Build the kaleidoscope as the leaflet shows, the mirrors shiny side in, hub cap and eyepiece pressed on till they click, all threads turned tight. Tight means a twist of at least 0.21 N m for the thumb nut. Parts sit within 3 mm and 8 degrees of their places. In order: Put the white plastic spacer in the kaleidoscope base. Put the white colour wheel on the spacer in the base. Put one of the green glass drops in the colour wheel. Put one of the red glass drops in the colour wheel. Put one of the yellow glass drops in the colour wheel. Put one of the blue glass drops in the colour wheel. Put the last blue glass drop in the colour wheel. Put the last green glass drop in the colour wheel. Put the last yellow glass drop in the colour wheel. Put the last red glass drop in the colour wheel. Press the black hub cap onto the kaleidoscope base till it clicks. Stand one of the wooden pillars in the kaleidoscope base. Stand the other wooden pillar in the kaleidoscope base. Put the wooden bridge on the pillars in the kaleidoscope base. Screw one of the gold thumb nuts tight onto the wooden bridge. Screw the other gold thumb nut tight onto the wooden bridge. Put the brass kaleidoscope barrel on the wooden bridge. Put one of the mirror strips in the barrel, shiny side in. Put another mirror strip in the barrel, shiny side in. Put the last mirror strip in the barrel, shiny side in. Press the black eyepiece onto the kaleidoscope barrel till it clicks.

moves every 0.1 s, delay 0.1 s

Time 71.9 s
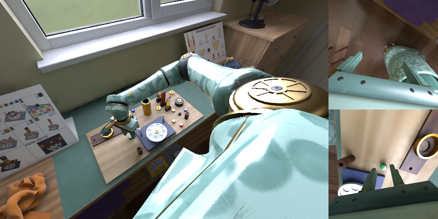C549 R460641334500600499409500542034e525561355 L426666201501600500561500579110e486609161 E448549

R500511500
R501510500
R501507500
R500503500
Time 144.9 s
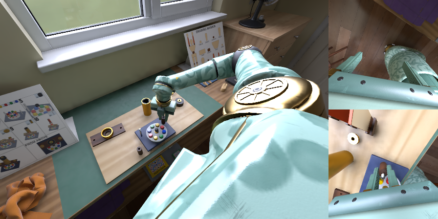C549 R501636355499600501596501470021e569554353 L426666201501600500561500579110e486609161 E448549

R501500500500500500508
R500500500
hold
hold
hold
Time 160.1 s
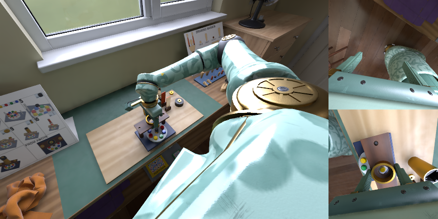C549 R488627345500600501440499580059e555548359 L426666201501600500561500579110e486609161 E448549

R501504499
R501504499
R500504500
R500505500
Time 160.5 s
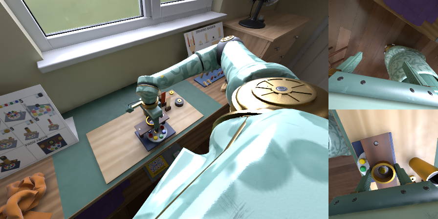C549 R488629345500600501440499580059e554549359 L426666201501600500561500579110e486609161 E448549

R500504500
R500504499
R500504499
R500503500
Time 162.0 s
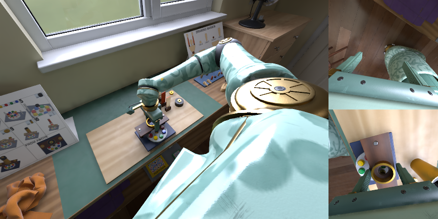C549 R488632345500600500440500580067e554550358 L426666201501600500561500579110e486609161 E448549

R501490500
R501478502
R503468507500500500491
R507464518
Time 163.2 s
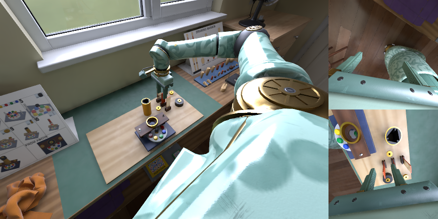C549 R500613379500600499442500582041e567542356 L426666201501600500561500579110e486609161 E448549

R518512550501501500500
R518522550501502499500e481505506
R519532549501502499500
R516539544
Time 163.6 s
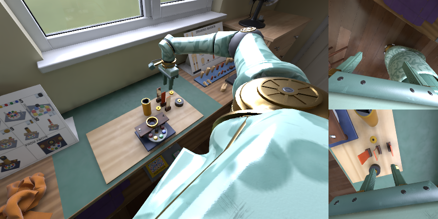C549 R509620402500600499444501583041e560544358 L426666201501600500561500579110e486609161 E448549

R514542535501501500500
R508537522
R504531511
R501521504
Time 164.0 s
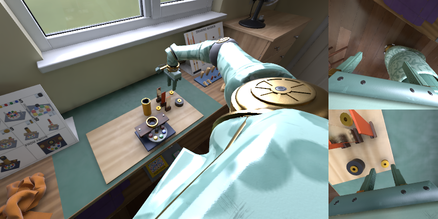C549 R514634415500600499445501584041e550551359 L426666200501600500561500579110e486609161 E448549

R500511501
R500504500
hold
hold
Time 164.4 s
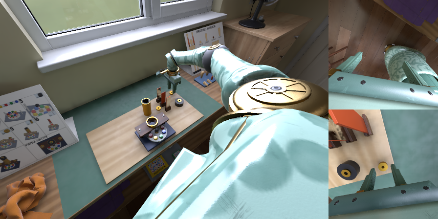C549 R514640416500600500445500584041e546555358 L426666201501600500561500579110e486609161 E448549

R500500499
hold
hold
R500502500
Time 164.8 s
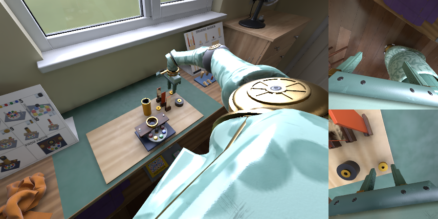C549 R514640416500600500445500584041e546555358 L426666201501600500561500579110e486609161 E448549

R500505499
R500509499
R500512499
R500510499
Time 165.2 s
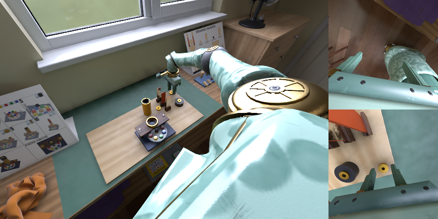C549 R514643416500600500446500584041e545557358 L426666201501600500561500579110e486609161 E448549

R500506500
R500503500
hold
hold
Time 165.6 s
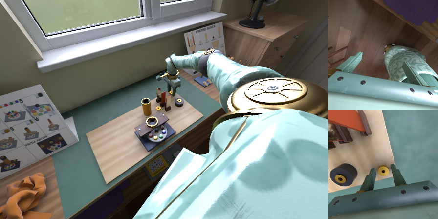C549 R514646416500600500445500584041e543559358 L426666201501600500561500579110e486609161 E448549

R500499500500500500474
hold
hold
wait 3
R500496500
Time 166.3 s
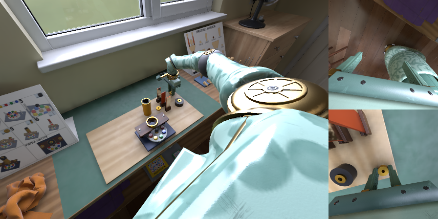C549 R514646416500600500445500584027e543559358 L426666201501600500561500579110e486609161 E448549

R500491499
R500480498500499500500
R499470496500496500500
R497462486500489500500
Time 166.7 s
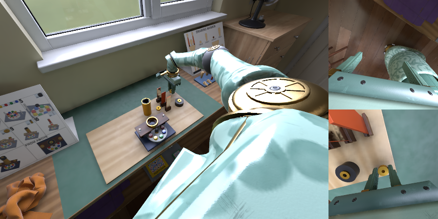C549 R514638415500600500443500582027e549553358 L426666201501600500561500579110e486609161 E448549

R495460474500480500500
R494458465499473500500
R492459461499470500500
R491463460499468499500
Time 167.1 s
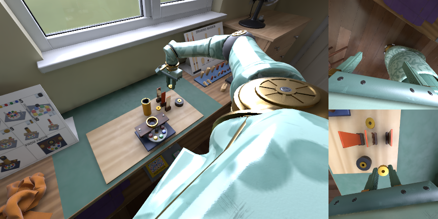C549 R512623404500600501421499562027e560545358 L426666201501600500561500579110e486609161 E448549

R491470459499468499500
R492481459499468499500
R492490459499467500500
R491497460499467500500
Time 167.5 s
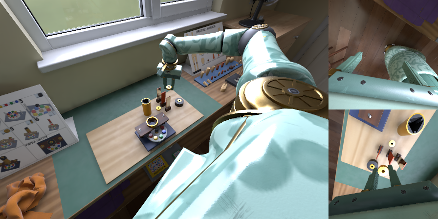C549 R508612387500600501402500519027e570540355 L426666201501600500561500579110e486609161 E448549

R491501459499468500500
R491507459499467499500
R491513459499467499500
R491519461499469500500
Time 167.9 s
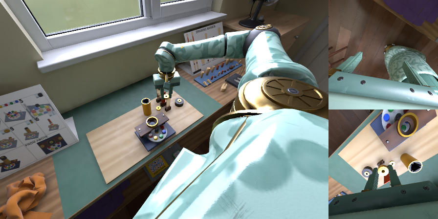C549 R504614370501600501404501471027e572540354 L426666201501600500561500579110e486609161 E448549

R492522463499472500500
R495517473499479500500
R497509485500488501500
R499504493500495501500
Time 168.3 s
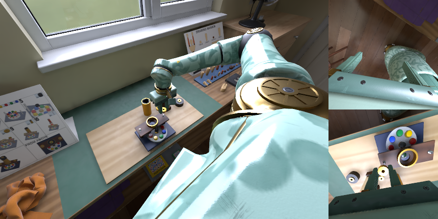C549 R501622357501600500421500439027e570543355 L426666201501600500561500579110e486609161 E448549

R500501497500498500500
hold
hold
hold
hold
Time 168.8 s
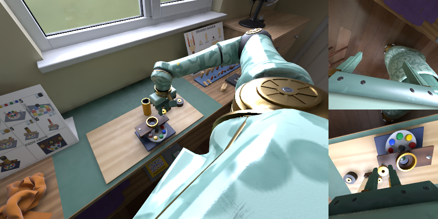C549 R501622355500600500423500437027e569543355 L426666201501600500561500579110e486609161 E448549

R500500500
R500502500
R500504500
R500504500
R500504500
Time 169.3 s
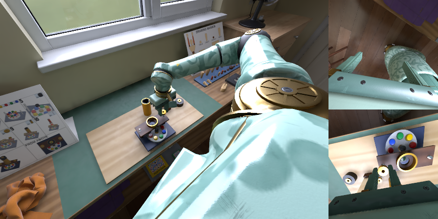C549 R501624355500600500423500437027e569543355 L426666201501600500561500579110e486609161 E448549

R500504500
R500505500e498499501
R500505500e498499501
R500504500e497499501
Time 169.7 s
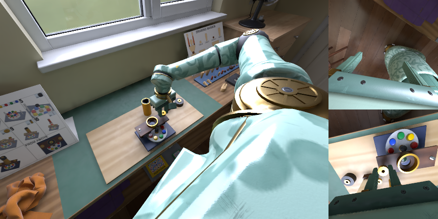C549 R501626355500600500423500437027e568543355 L426666201501600500561500579110e486609161 E448549

R500504500
R500505500
R500505500
hold
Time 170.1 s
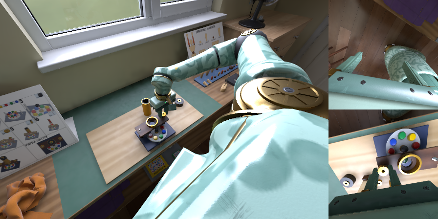C549 R501628356500600500422500437027e567544356 L426666201501600500561500579110e486609161 E448549

R500499500
hold
hold
hold
hold
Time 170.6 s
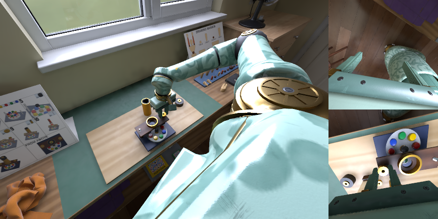C549 R501628355500600500422500437027e567544356 L426666201501600500561500579110e486609161 E448549

hold
R499499500500516500500
R499500500500533500500
R499500500500546500500
R499500500500554500500
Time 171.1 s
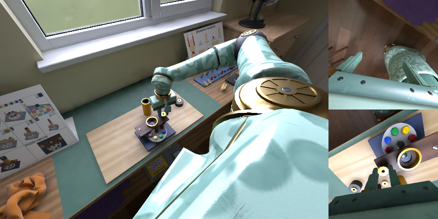C549 R501628356500600500407500464027e567544356 L426666201501600500561500579110e486609161 E448549

R500500500500559500500
R500500500500560500500
R500500500500559500500
R500500500500559500500
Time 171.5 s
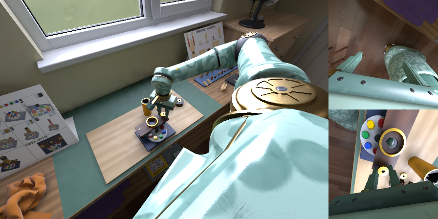C549 R501628356501600500412500547027e568545355 L426666201501600500561500579110e486609161 E448549

R500500500500559500500
R500500500500559500500e500499500
R500500500500559500500
R500500500500559500500
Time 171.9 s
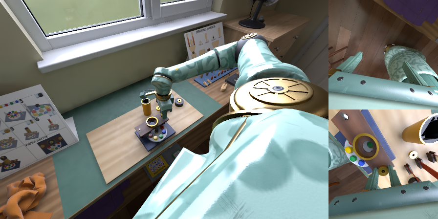C549 R501628356500600500480500598027e568546355 L426666201501600500561500579110e486609161 E448549

R500500500500560500500
R499500500500559500500
R499500500500559500500
R499500499500559501500
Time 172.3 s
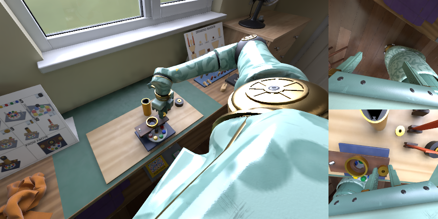C549 R501628356500600500563500578027e568547355 L426666201501600500561500579110e486609161 E448549

R499500499500559501500
R499500499500558500500e501501500
R499500499499559500500
R499500500499559501500
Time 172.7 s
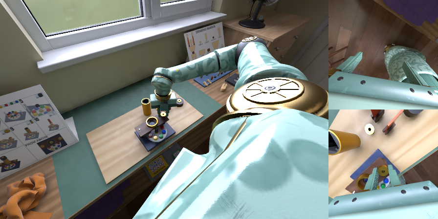C549 R501628355500600500600500491027e569548354 L426666201501600500561500579110e486609161 E448549

R499500500500559500500
R499500500500559500500
R499500500500559501500e500499500
R499500500500557500500
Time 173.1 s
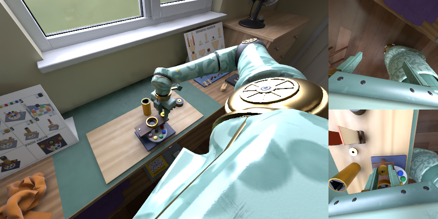C549 R501628356500600500566500424027e569549354 L426666201501600500561500579110e486609161 E448549

R499500500500547500500
R499500500500534501500
R499500500500519501500
hold
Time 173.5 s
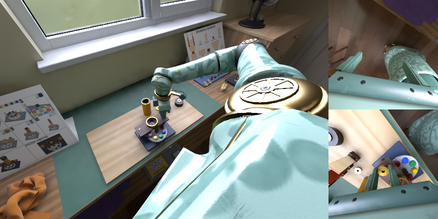C549 R501628356500600500508500400027e569550354 L426666201501600500561500579110e486609161 E448549

hold
hold
R500500500500500500500
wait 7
R500500500500500500510
R500500500500500500509
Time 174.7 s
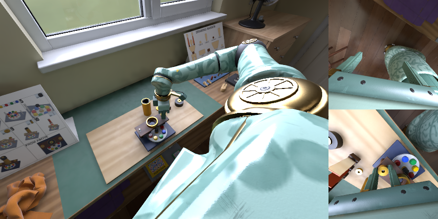C549 R501628356500600500507500400027e569550354 L426666201501600500561500579110e486609161 E448549

hold
hold
R500499499500496500500
R500499499500482500500
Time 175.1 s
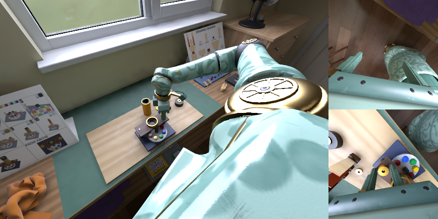C549 R501628356500600500507500400036e569550354 L426666201501600500561500579110e486609161 E448549

R500500500500467500500
R500500500500454500500
R500500499500446500500
R500499499500443500500
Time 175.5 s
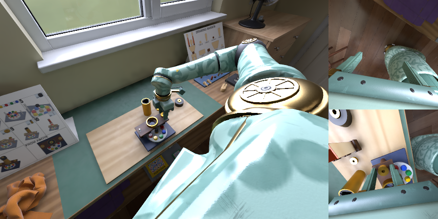C549 R501628355500600500558500418036e569549354 L426666201501600500561500579110e486609161 E448549

R500499500500443500500
R500500500500441500500
R500500500500442501500
R500499500500442501500
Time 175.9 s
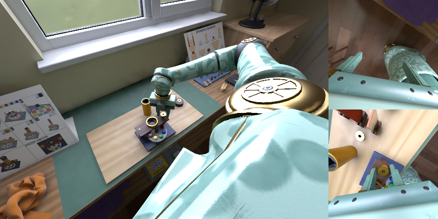C549 R501628355500600500600500500036e569549354 L426666201501600500561500579110e486609161 E448549

R501499500501442500500e500495501
R501500500501441500500
R500500500500442500500
R500500500500442500500
